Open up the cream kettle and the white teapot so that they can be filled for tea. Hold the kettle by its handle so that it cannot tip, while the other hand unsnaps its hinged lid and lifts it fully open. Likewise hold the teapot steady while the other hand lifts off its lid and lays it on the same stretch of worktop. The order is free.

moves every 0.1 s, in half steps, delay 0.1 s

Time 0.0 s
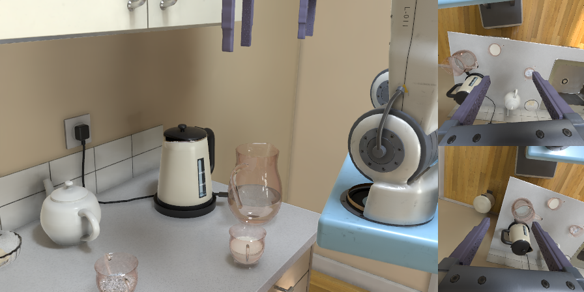C519 R559527537500600500462500408080e607466482 L513524448500600500462500408080e569466400

hold
R495504498501498502500 L498502501
R485512496501496506500 L496506502
R464528490501490513500 L490516502
R443546482502484519500 L482526504
R419562474503480525500 L475538507499500503500
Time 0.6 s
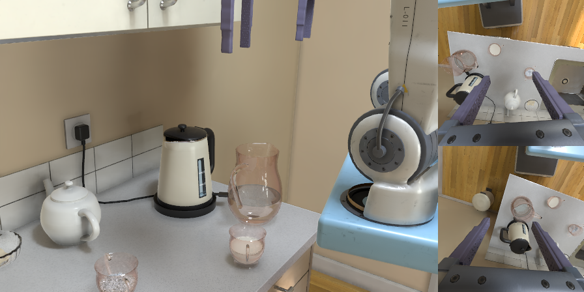C519 R557528537497600500464499407080e608466482 L513525448500600500462500408080e568466401

R404570465505478529500 L468546508500502504500
R397574460503478530500 L463554511
R396572456503480530500 L459558512503502505500
R395572454502482528500 L456564514503502507500
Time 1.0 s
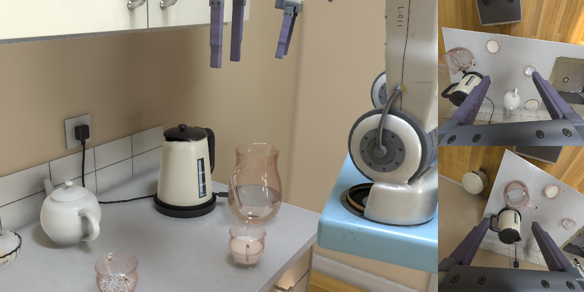C519 R540541531480598501477496403080e607466483 L507533450498600500461499408080e564466404

R396570452501484526470 L452568516502502510470
R397570449502484523500 L448572516502504510500
R397572449500486520500 L444576517503504512500
R397572451501488517500 L440580519506506513500
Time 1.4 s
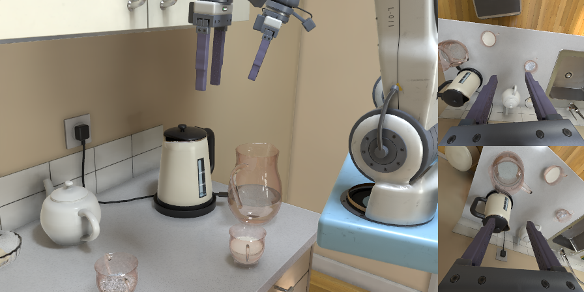C519 R522554523466594499488495401050e600466488 L499545453493600501460499409050e559467408

R398572453501490515500 L439584520506506517500
R398572457501490513500 L432588521507506519500
R397572460502492510500 L431590521508506521500
R394572463502492510500 L430592520508506521500
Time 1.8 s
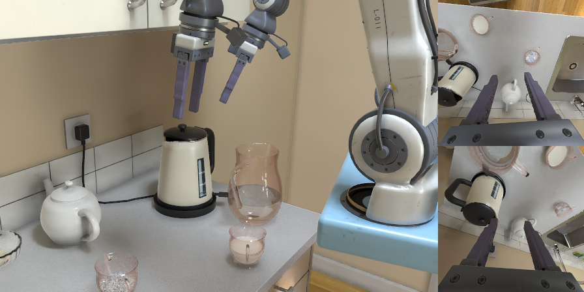C519 R505566515459591498494495400050e585468493 L488560456484599505457498410050e551469413

R391570465502492510500 L428592521508508523500
R390568468502492510500 L427592519509510524500
R387566471502494508500 L425592520511512524500
R385564472502494508500 L426592521512512525500
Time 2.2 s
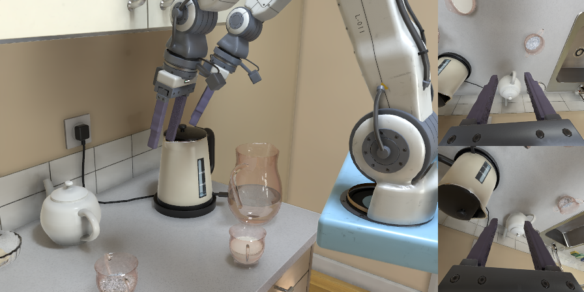C519 R487578509455589497499496400050e567475496 L475576459472595511453496412050e541473419

R382560474502492510500 L427590523514514525500
R382556474502492510500 L429588522514514525500
R380554475502492510500 L431586521516516524500
R378550475501490511500 L431586523516516524500
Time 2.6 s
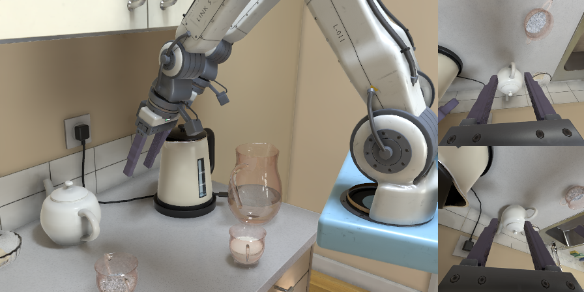C519 R469587505451587496503498400050e554483496 L464590463462590519447496415050e531479424

R376548476501490513500 L434584524519518522500
R376544476500488513500 L435580526521520521500
R374540477501488515500 L437578525522520518500
R382534478499488516500 L445570524521520517500
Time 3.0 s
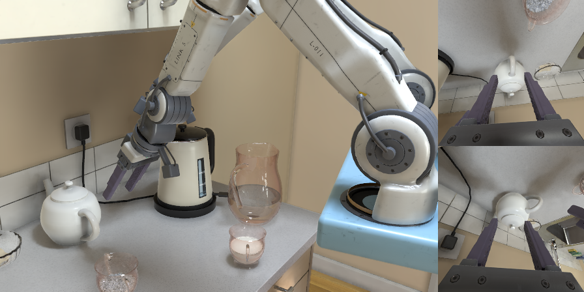C519 R446597500446584494510499400050e537501496 L451606467453581535438497422050e514494428

R393526479499488516500 L452560520520518515500
R415518484500490513500 L463544515517516512500
R440510490501494511500 L476530509511510510500
R464504495501496506500 L487516506507506506500
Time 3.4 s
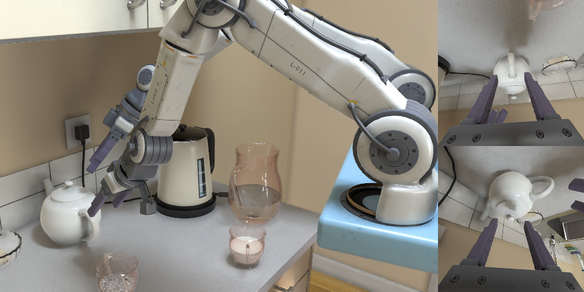C519 R429602497440579490516500401050e529515495 L443616471451572548430500429050e504505427

L494508501
hold
hold
hold
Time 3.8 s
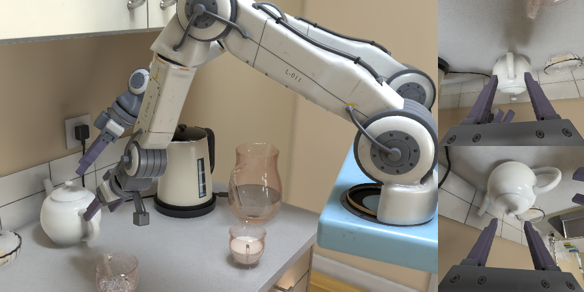C519 R426602497438578489518500402050e529517495 L442618471450570551429500430050e503507427

R494508501 L496506506
R486518498 L490516511
R476532496 L482528522
R469540495 L473536528
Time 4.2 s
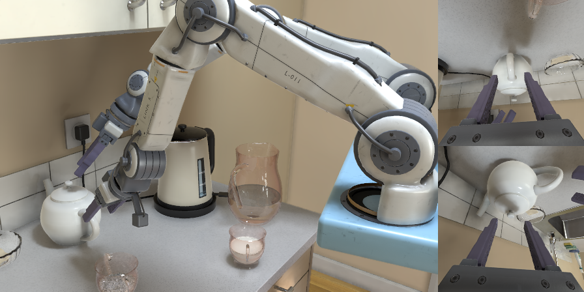C519 R424605496438578489518500402050e527520495 L441620473450571551429500430050e502509428

R469542495 L473538528
R471538496 L476534524
R478528495 L483524519
R485518496 L488514512
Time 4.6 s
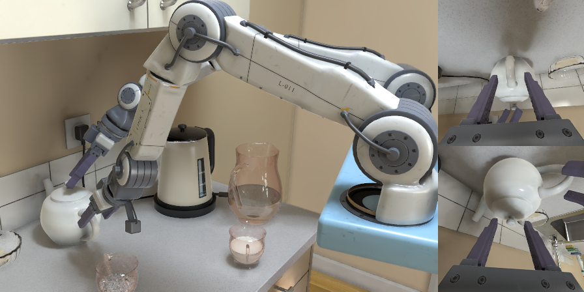C519 R419611496438578489518500402050e524531495 L436626477450571550429500430050e499516431

L494508507
hold
hold
R500500500500500500460 L500500500500500500460
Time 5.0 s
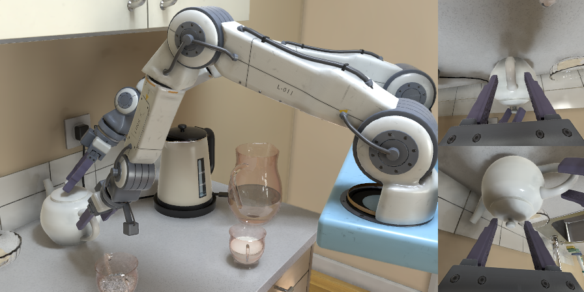C519 R418612495438578489518500402050e524533495 L436627478450571550429500430050e499517432

R500500500500500500460 L500500500500500500460
R500500500500500500460 L500500500500500500460
R500500500500500500481 L500500500500502500484
hold
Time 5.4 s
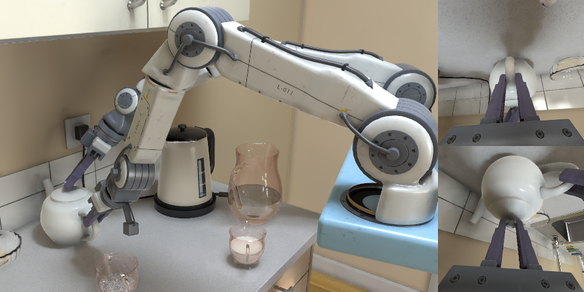C519 R418613495438578489518500402018e524533495 L436627478450571550429500430017e499517432

hold
L500500500500500500500
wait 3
R500492500
R500482500
R500462500
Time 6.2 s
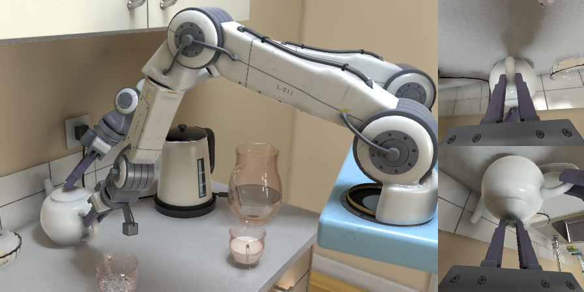C519 R418613495438578489518500402018e524533495 L436627478451571551429500430017e499517431

R500450500
R500448500
R500460500
R500476500
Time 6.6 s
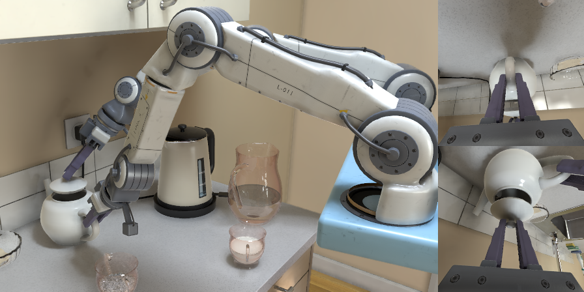C519 R418605495438578489518500402018e525527494 L436627478451571551429500430017e499517431

hold
hold
hold
R514498502498502496500
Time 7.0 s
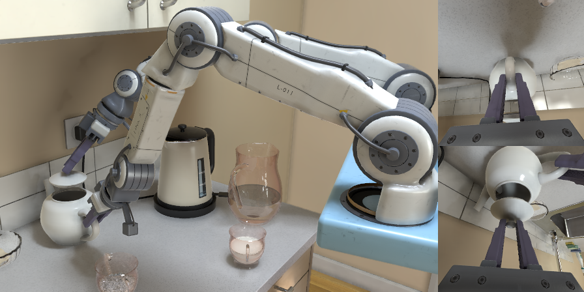C519 R418603495438578489518500402018e525526494 L436627478451571551429500430017e499517431

R530496508497506495500
R560498516495514489500
R587506521494524487500
R606524523496532491500
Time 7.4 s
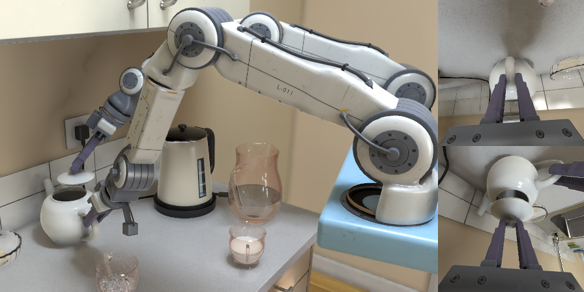C519 R424602497441580490513498401018e527521495 L436627478451571551429500430017e499517431

R610542522498538496500
R601568517502540504500
R588584509507540510500
R575600505508538512500
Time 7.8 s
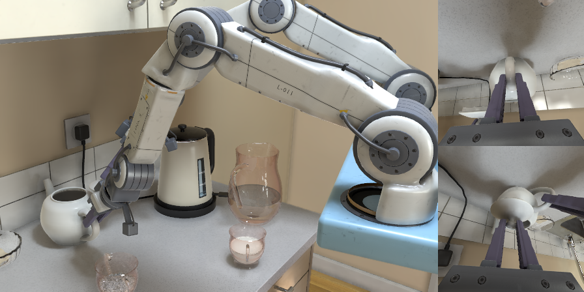C519 R443612500440580505488497401018e532508492 L435627478450571551429500430017e499518431

R563604502510536511500
R547600500507530506500
R532590498504526500500
R519574498501518497500
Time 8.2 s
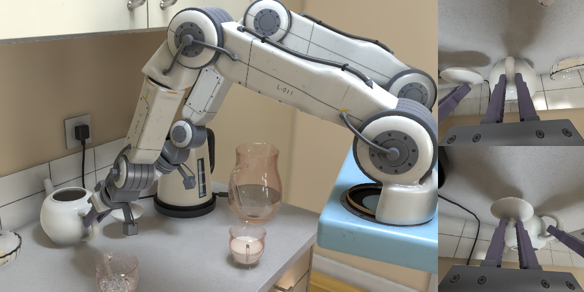C519 R451627500439577519471500404018e529514488 L436627478450571551429500430017e499517431

R509560496498512496500
R504544498
R502532499
R500522500498502501500
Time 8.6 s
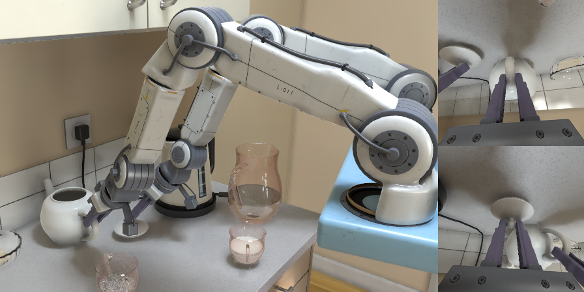C519 R453637500441578523464500407018e526523485 L436627478450571551429500430017e499517431

R500514500
hold
hold
hold
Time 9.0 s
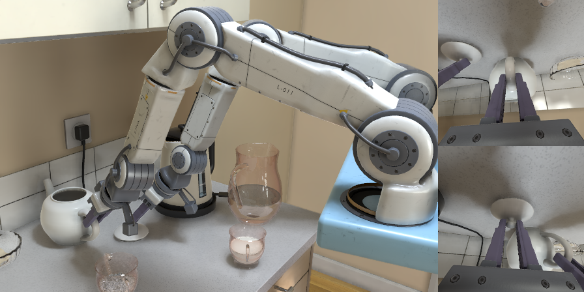C519 R453640500441578523463500407018e525525485 L436627478450571551429500430017e499517431

R500502500500500500526 L501500502500500500533
hold
hold
L500498500
hold
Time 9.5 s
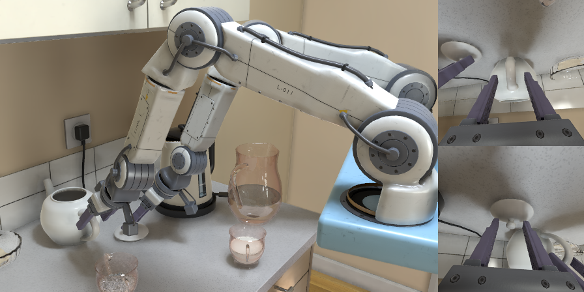C519 R453640500441578523463500407044e525526485 L436627478450571551429500430050e499517432

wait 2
R502490499 L505494496
R504482498 L509488491
R507466497 L517478483
R509454496 L521470479
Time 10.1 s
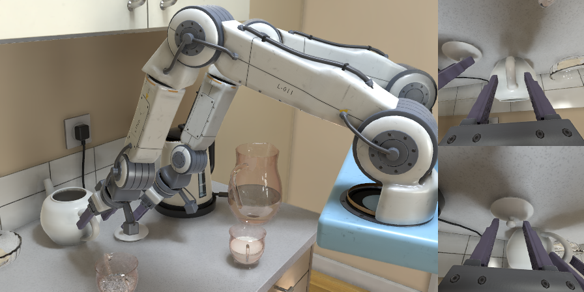C519 R453639500441578523463500407044e525524485 L436626478450571551429500430050e499516431

R511438499503496501500 L526464481
R511426506506492504500 L529462486501502502500
R511408519511484508500 L532464503504504503500
R511394532513478514500 L535466519505506502500
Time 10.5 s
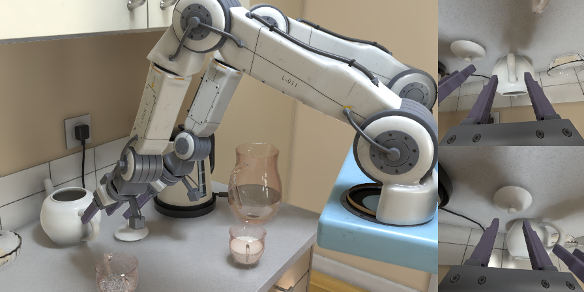C519 R455628500440576523466501406044e530513486 L441620474450570551428500430050e502508429

R515382546516472519500 L538466538508508503500
R518380553516470524500 L540466548509508505500
R524384561514468525500 L540468552509510505500
R529390566510468526515 L541466554510510507500
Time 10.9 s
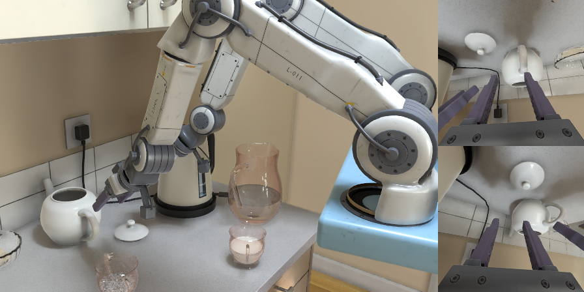C519 R458608508428567519481507402044e539498494 L447614480451567556425501433050e506504432

R535400574508470527500 L541464554510510507500
R542410580504472527500 L543462555510510507500
R548422588499474527500 L544460557510510507500
R553432594497474526500 L545460558510512507500
